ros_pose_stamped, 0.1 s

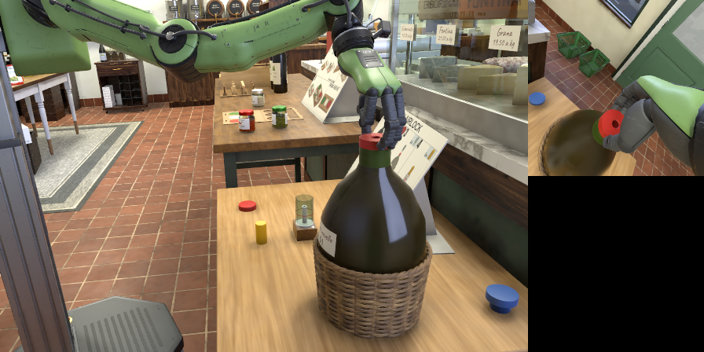R 459 -712 325, -1 1 -100, -19 -98 -1, 43, tips 15 17 124, 23 74 125, 6 75 125, -10 43 56. Base. Camera -8 -1211 510, 43 83 -35, 88 -48 -5
pose: {position: {x: 0.4594, y: -0.7123, z: 0.3249}, orientation: {x: -0.995, y: 0.097, z: 0.003, w: 0.007}}
gripper: {position: 0.0429}
thumb: {thumb_x: 0.0147, thumb_y: 0.0169, thumb_z: 0.1244}
index: {index_x: 0.0229, index_y: 0.0744, index_z: 0.1252}
middle: {middle_x: 0.0057, middle_y: 0.0753, middle_z: 0.1248}
ring: {ring_x: -0.0101, ring_y: 0.0427, ring_z: 0.0563}
base: {forward: 0.0000, left: 0.0000, turn_left: 0.000}

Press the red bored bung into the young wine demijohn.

pose: {position: {x: 0.4587, y: -0.7122, z: 0.3255}, orientation: {x: -0.995, y: 0.097, z: 0.003, w: 0.007}}
thumb: {thumb_x: 0.0147, thumb_y: 0.0149, thumb_z: 0.1244}
index: {index_x: 0.0229, index_y: 0.0754, index_z: 0.1252}
middle: {middle_x: 0.0057, middle_y: 0.0763, middle_z: 0.1248}
ring: {ring_x: -0.0102, ring_y: 0.0427, ring_z: 0.0564}
